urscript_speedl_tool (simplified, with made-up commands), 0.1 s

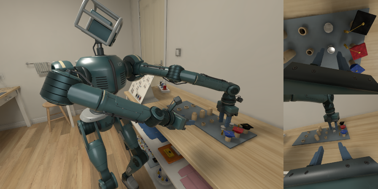R 194 320 512, 78 39 49, 53 2 -85, 48. L 462 435 644, 0 100 0, 6 0 -100, 41. Base. Camera 484, -2 34 94, 100 5 0

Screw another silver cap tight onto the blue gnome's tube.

right: speedl(in_tool([0.000, 0.000, 0.000, 0.00, 0.00, 0.00]), a=5)
right: rq_move(143)
left: speedl(in_tool([0.000, 0.002, 0.070, 0.00, 0.00, 0.00]), a=5)
left: rq_move(159)
set_base([0.000, 0.000, 0.00])
